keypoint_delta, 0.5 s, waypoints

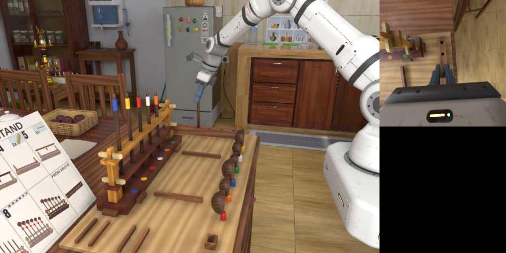R 28 372 1272, -32 94 9, 28 0 96, 11. Base. Camera 542, 0 36 93, 100 1 0

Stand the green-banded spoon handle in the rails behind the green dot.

R497445489503501510497500489 B500500500
